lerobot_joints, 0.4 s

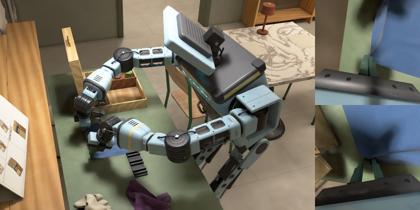R joints 116 25 -105 63 80 -86 -132, 638 -280 23, 2 -33 -94, 13 94 -32, 27. L joints 110 3 -93 62 73 -56 -38, 652 -75 44, 36 -31 -88, -90 13 -42, 2. Torso joints 389. Base. Camera 888 1020 1192, -35 -70 -62, -90 43 3
{"right_j1.pos": 115.9, "right_j2.pos": 25.5, "right_j3.pos": -105.2, "right_j4.pos": 63.3, "right_j5.pos": 79.6, "right_j6.pos": -85.8, "right_j7.pos": -132.5, "right_grip.pos": 24, "left_j1.pos": 109.5, "left_j2.pos": 2.9, "left_j3.pos": -92.9, "left_j4.pos": 62.0, "left_j5.pos": 73.0, "left_j6.pos": -56.1, "left_j7.pos": -37.7, "left_grip.pos": 2, "t1.pos": 388.7, "forward.pos": 0.0, "left.pos": 0.0, "turn_left.pos": 0.0}

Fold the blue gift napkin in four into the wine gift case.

{"right_j1.pos": 118.4, "right_j2.pos": 25.4, "right_j3.pos": -103.2, "right_j4.pos": 62.8, "right_j5.pos": 80.6, "right_j6.pos": -90.0, "right_j7.pos": -125.2, "right_grip.pos": 30, "left_j1.pos": 109.5, "left_j2.pos": 2.8, "left_j3.pos": -92.9, "left_j4.pos": 62.0, "left_j5.pos": 73.0, "left_j6.pos": -56.0, "left_j7.pos": -37.6, "left_grip.pos": 0, "t1.pos": 388.7, "forward.pos": 0.1, "left.pos": 0.0, "turn_left.pos": 0.0}
